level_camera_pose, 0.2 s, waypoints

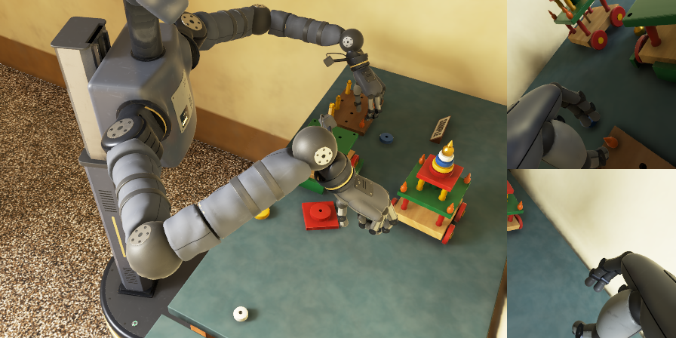R 207 774 616, 0 100 0, 99 0 -15, 48, tips 15 16 124, 23 78 125, 6 79 125, -10 40 66, -21 39 59. L 348 1026 1257, 4 100 -7, -53 8 84, 35, tips 15 -22 124, 24 -72 125, 7 -72 126, -10 -40 66, -21 -39 60. Base. Camera 1101, 0 71 70, 100 0 0
R552693404500600500599500485048t500500500i500500500m500500500r500500500l500500500 L587757564504600493447508584035t500500500i500500500m500500500r500500500l500500500 B500500500

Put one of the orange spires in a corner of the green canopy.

Rm500499500r500501500l501500500 L587756564505600493447508584035t499500500
